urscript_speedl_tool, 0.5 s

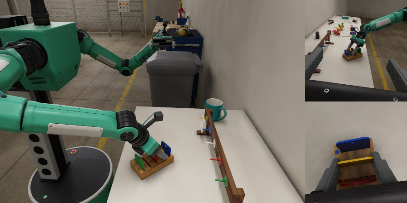R 22 497 542, 49 80 35, 58 1 -82, 54. L 49 227 1046, -9 7 -99, -99 6 9, 110. Camera 550, 0 47 88, 100 0 0

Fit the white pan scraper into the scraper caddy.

speedl(in_tool([-0.002, 0.000, -0.002, 0.00, 0.00, 0.00]), a=5) # right
rq_move(99) # right
speedl(in_tool([0.000, 0.000, 0.000, 0.00, 0.00, 0.00]), a=5) # left
rq_move(0) # left
